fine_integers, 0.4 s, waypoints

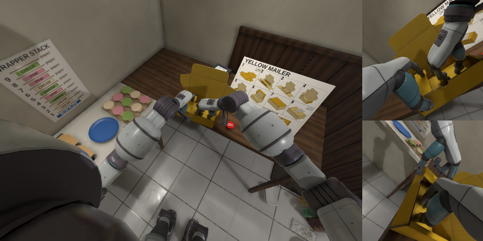R 631 56 825, 25 -1 -97, 18 98 4, 24, tips 21 36 153, 30 80 155, 6 81 154. L 608 169 870, 30 -1 -95, -95 11 -30, 47, tips 26 -12 154, 36 -110 154, 7 -50 80. Base. Camera 107 24 1522, 51 18 -84, 34 -94 0
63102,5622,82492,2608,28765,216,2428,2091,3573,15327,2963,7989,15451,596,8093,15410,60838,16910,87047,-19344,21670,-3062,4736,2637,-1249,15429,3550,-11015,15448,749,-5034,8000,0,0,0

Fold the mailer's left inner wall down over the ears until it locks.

63022,5385,80765,2544,28855,-139,3088,2288,3469,15356,3158,8919,15650,598,8102,15407,61324,17795,85290,-19978,21634,1248,3148,3015,-2145,15421,3555,-10990,15455,751,-5042,8002,6,-12,-5
